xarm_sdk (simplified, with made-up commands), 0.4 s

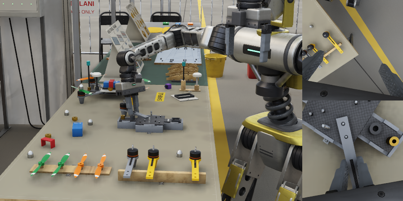R 292 -448 37, -1 21 -98, 100 9 1, 18. L 358 187 374, 0 0 -100, 0 100 0, 110. Base. Camera 1303 1077 619, -56 -78 -28, -81 58 0
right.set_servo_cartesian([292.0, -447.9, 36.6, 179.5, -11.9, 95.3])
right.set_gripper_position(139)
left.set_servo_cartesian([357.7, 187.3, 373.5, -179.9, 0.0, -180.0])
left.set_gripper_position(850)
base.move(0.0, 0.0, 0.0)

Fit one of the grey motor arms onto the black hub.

right.set_servo_cartesian([292.0, -447.9, 35.7, 179.5, -11.8, 95.2])
right.set_gripper_position(278)
left.set_servo_cartesian([357.7, 187.3, 373.7, -179.9, 0.0, -180.0])
base.move(-0.1, 0.0, 0.0)
